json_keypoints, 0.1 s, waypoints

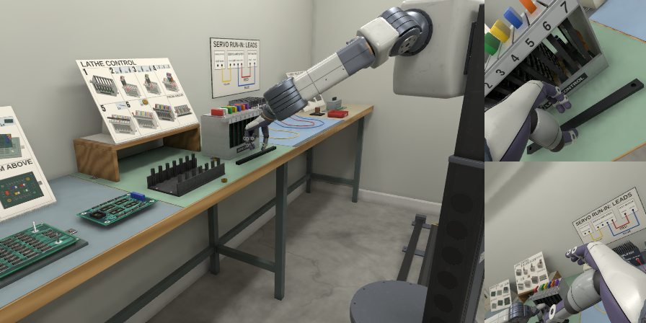R 470 -205 1233, 2 97 -23, 95 5 32, 96, tips 15 -12 123, 21 106 124, 4 106 125, -13 107 122, -28 104 102. L 568 288 859, 1 0 -100, -96 -29 0, 36, tips 15 -21 124, 23 -72 125, 7 -72 125, -10 -40 66, -21 -39 59. Base. Camera -468 1159 1216, 76 -58 -29, -61 -79 -1
{"right": {"points": [467.0, -321.4, 1259.9, 414.6, -207.6, 1214.4, 524.5, -201.5, 1250.9], "thumb": [14.9, -12.1, 123.1], "index": [21.1, 105.7, 124.2], "middle": [3.9, 106.3, 125.3], "ring": [-12.5, 106.7, 121.6], "little": [-28.1, 104.4, 102.2]}, "left": {"points": [567.2, 288.1, 979.4, 541.1, 279.7, 859.3, 594.6, 295.8, 859.5], "thumb": [15.3, -21.1, 124.0], "index": [23.5, -71.9, 125.2], "middle": [6.6, -72.1, 125.1], "ring": [-10.2, -40.2, 66.3], "little": [-21.1, -39.3, 59.5]}, "base": [0.0, 0.0, 0.000]}

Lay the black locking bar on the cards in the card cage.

{"right": {"points": [467.3, -321.4, 1258.8, 414.5, -207.7, 1213.6, 524.3, -201.3, 1250.4], "thumb": [14.9, -12.0, 123.1]}, "left": {"points": [565.5, 287.4, 980.2, 540.6, 279.5, 859.8, 594.0, 295.8, 860.6], "thumb": [15.4, -21.5, 124.2], "index": [23.4, -71.7, 125.4], "middle": [6.6, -72.3, 125.2], "ring": [-10.3, -40.3, 65.5], "little": [-20.7, -39.3, 59.5]}}
